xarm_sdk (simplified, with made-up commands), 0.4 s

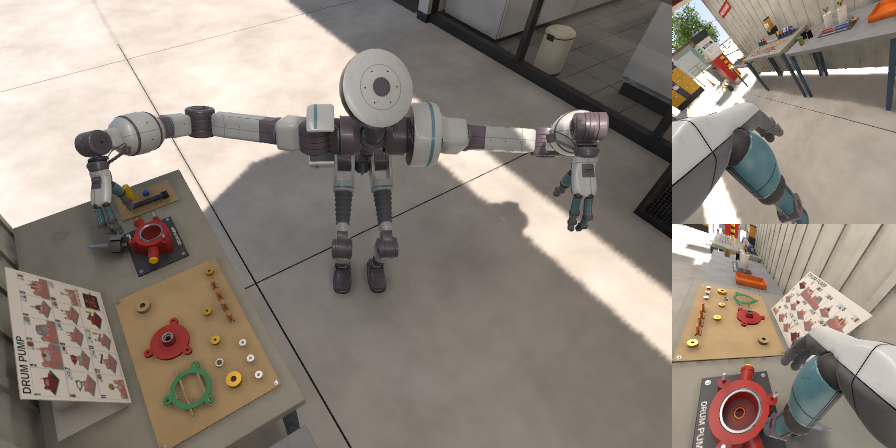R 419 -855 162, 5 19 -98, 100 -9 4, 92, tips 22 3 153, 34 114 155, 9 117 155. L 508 568 259, 0 0 -100, -100 0 0, 119, tips 21 14 152, 30 -130 154, 6 -130 154. Base. Camera 1401 -158 1230, -66 1 -75, 2 100 0
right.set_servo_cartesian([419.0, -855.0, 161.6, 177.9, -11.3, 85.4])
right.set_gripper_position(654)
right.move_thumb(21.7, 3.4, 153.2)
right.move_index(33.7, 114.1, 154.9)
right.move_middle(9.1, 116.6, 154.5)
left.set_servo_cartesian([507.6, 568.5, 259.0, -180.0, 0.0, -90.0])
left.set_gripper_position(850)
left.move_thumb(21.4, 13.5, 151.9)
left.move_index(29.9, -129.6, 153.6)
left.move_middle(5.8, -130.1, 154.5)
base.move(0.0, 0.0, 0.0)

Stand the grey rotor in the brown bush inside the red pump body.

right.set_servo_cartesian([430.0, -912.5, 118.3, 178.8, -25.0, 91.3])
right.set_gripper_position(590)
right.move_thumb(21.7, 10.5, 153.2)
right.move_index(33.7, 109.4, 154.9)
right.move_middle(8.6, 109.3, 154.5)
left.set_servo_cartesian([507.8, 568.5, 258.9, -180.0, 0.0, -90.0])
